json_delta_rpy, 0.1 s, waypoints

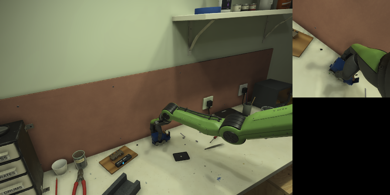R 695 -388 53, 1 1 -100, 84 -54 0, 33, tips 16 20 124, 21 69 125, 4 67 125, -12 66 121. Camera 346 354 652, 43 -81 -40, -89 -45 -6

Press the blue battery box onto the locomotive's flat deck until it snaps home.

{"arm": {"position": {"x": -2.5, "y": -1.0, "z": 7.9}, "rotation": {"roll": 0.2, "pitch": 0.9, "yaw": -0.2}, "grip": 0.18, "thumb": {"thumb_x": 4.2, "thumb_y": 42.7, "thumb_z": -17.6}, "index": {"index_x": -0.8, "index_y": -24.2, "index_z": -8.6}, "middle": {"middle_x": 0.4, "middle_y": -12.1, "middle_z": -4.3}, "ring": {"ring_x": 0.2, "ring_y": -4.3, "ring_z": -1.5}}}
